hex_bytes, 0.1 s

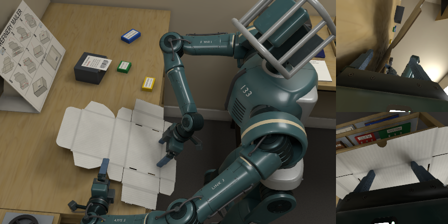R 14 1186 934, -50 86 3, -5 1 -100, 100. L -173 1122 790, 7 11 99, 3 -99 11, 100. Base. Camera 2050, 2 72 70, 100 -3 0

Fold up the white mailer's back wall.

80080080080080080016780281488E800800800177800800800
